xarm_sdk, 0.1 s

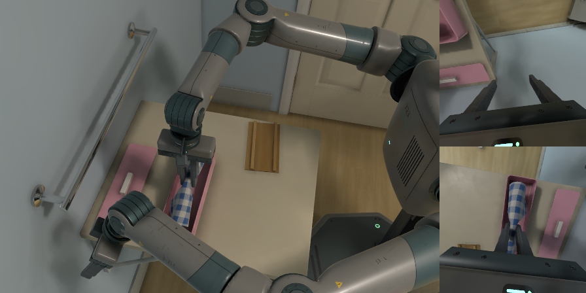R 658 -1 111, 0 0 -100, 97 -24 0, 17. L 873 188 93, 46 -12 -88, 24 97 0, 92. Base. Camera 616 648 1057, -3 -62 -78, -100 3 2
right.set_servo_cartesian([657.9, -0.5, 110.7, 179.8, 0.0, 76.2])
right.set_gripper_position(111)
left.set_servo_cartesian([873.3, 188.2, 93.3, -179.8, 28.1, 166.0])
left.set_gripper_position(611)
base.move(0.0, 0.0, 0.0)

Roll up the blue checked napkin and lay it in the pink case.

right.set_servo_cartesian([656.3, -7.2, 111.6, 180.0, 0.3, 75.8])
right.set_gripper_position(74)
left.set_servo_cartesian([873.2, 187.4, 93.7, -179.8, 28.1, 165.9])
base.move(0.0, -0.1, 0.0)
